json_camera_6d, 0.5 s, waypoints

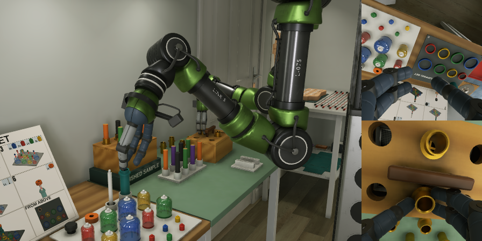R 99 42 1649, 0 99 14, -23 13 -96, 21, tips 0 -18 143, 12 21 146, -12 19 145. L -109 81 770, -28 92 27, -29 18 -94, 25, tips 0 21 145, 12 -21 146, -12 -20 146. Base. Camera 554, 0 -97 -25
{"right": {"position": [0.099, 0.042, 1.649], "rotation": [0.974, 0.036, -0.224, -0.227, 0.134, -0.965], "gripper": 0.021, "thumb": [0.000, -0.018, 0.143], "index": [0.012, 0.021, 0.146], "middle": [-0.012, 0.019, 0.145]}, "left": {"position": [-0.109, 0.081, 0.770], "rotation": [0.915, 0.339, -0.219, -0.292, 0.184, -0.938], "gripper": 0.025, "thumb": [0.000, 0.021, 0.145], "index": [0.012, -0.021, 0.146], "middle": [-0.012, -0.020, 0.146]}, "base": [0.000, 0.000, 0.000]}

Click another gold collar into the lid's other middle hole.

{"right": {"position": [0.076, 0.016, 1.641], "rotation": [0.974, 0.035, -0.224, -0.227, 0.134, -0.965], "gripper": 0.021, "thumb": [0.000, -0.018, 0.143], "index": [0.012, 0.022, 0.146], "middle": [-0.012, 0.020, 0.145]}, "left": {"position": [-0.109, 0.081, 0.770], "rotation": [0.914, 0.334, -0.231, -0.304, 0.187, -0.934], "gripper": 0.024, "thumb": [0.000, 0.022, 0.145], "index": [0.012, -0.021, 0.146], "middle": [-0.012, -0.020, 0.146]}, "base": [0.000, -0.001, 0.000]}
